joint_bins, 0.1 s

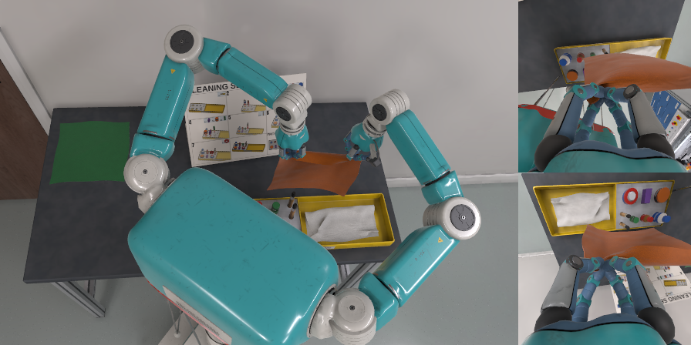R joints 92 37 -59 86 103 -102 -11, 450 -80 1174, -9 10 -99, 15 98 9, 3, tips 0 -10 121, 5 0 118, 0 6 119, -6 0 118. L joints 106 46 -73 115 -71 82 83, 351 58 1175, 7 -11 -99, 98 -15 9, 0, tips 0 5 119, 6 0 120, 0 -7 121, -5 0 119. Torso joints 521. Base. Camera -248 -157 2167, 44 22 -87, 57 -82 8

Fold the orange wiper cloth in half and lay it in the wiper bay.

126 132 129 129 128 127 124 0 128 128 128 128 128 128 128 128 128 128 128 128 129 122 128 122 128 127 129 0 128 128 128 128 128 128 128 128 128 128 128 128 128 128 128 128
